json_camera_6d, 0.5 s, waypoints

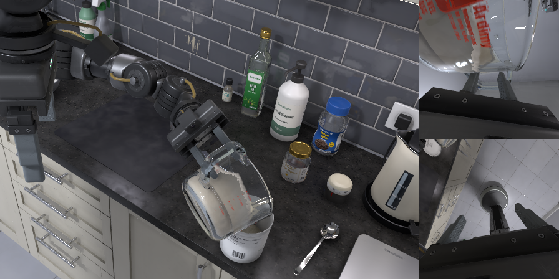R -210 0 526, -10 79 61, 18 61 -77, 110. L 22 40 740, 45 60 -66, 76 -65 -8, 40. Camera 1679, 10 -79 -61
{"right": {"position": [-0.210, 0.000, 0.526], "rotation": [0.979, -0.031, 0.203, 0.179, 0.613, -0.770], "gripper": 0.110}, "left": {"position": [0.022, 0.040, 0.740], "rotation": [0.479, 0.465, 0.745, 0.756, -0.650, -0.081], "gripper": 0.040}}

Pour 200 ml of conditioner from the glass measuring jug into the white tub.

{"right": {"position": [-0.212, 0.000, 0.525], "rotation": [0.979, -0.033, 0.202, 0.179, 0.613, -0.770], "gripper": 0.110}, "left": {"position": [-0.024, 0.080, 0.735], "rotation": [0.692, 0.195, 0.695, 0.560, -0.752, -0.347], "gripper": 0.080}}
